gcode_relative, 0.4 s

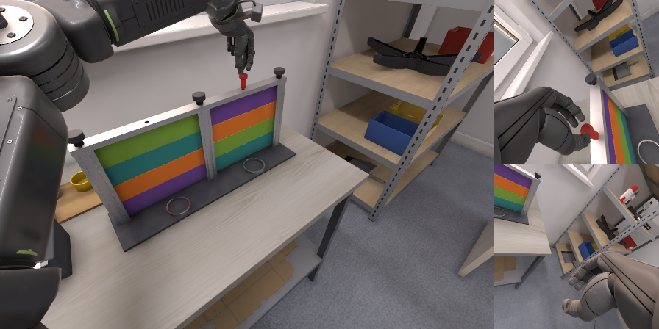R 444 -258 323, 0 0 -100, 99 15 0, 21, tips 13 22 104, 20 56 105, 6 57 106, -8 34 55, -18 33 50. L 677 232 293, 0 0 -100, -100 4 0, 17, tips 13 -24 104, 20 -54 105, 5 -54 105, -8 -33 55, -18 -33 50. Base. Head 20 41. Camera 133 28 499, 70 25 -66, 34 -94 0

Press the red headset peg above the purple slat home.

T1 G91 G1 X0.0 Y0.0 Z0.0 A0.0 B0.0 C0.0 S22.0
T2 G91 G1 X0.0 Y0.0 Z0.0 A0.0 B0.0 C0.0 S6.2
T2 M100 (thumb) -0.3 -4.3 0.0
T2 M100 (index) 0.0 5.3 0.1
T2 M100 (middle) 0.0 4.6 0.1
